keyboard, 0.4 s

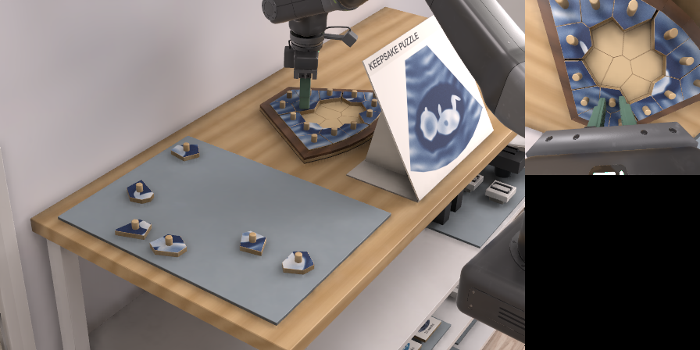R 95 843 1631, 0 100 0, -7 0 -100, 23. Base. Camera 874, 0 53 85, 100 -1 0

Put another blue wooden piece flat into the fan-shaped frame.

> r11
